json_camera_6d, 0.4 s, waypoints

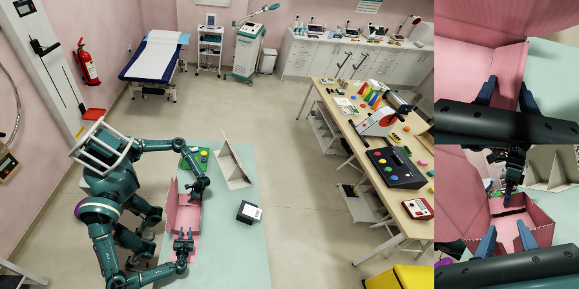R -187 509 1263, 1 -60 80, 100 6 3, 40. L -185 365 1439, -50 63 60, 2 -68 73, 41. Base. Camera 2116, 7 -71 -70
{"right": {"position": [-0.187, 0.509, 1.263], "rotation": [0.062, -0.796, -0.602, 0.998, 0.058, 0.027], "gripper": 0.040}, "left": {"position": [-0.185, 0.365, 1.439], "rotation": [-0.865, -0.379, -0.328, 0.021, -0.681, 0.732], "gripper": 0.041}, "base": [0.000, 0.000, 0.000]}

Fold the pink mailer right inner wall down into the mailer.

{"right": {"position": [-0.187, 0.516, 1.269], "rotation": [0.079, -0.805, -0.588, 0.997, 0.073, 0.034], "gripper": 0.043}, "left": {"position": [-0.196, 0.379, 1.461], "rotation": [-0.758, -0.482, -0.439, 0.095, -0.748, 0.657], "gripper": 0.022}, "base": [0.000, 0.000, 0.000]}
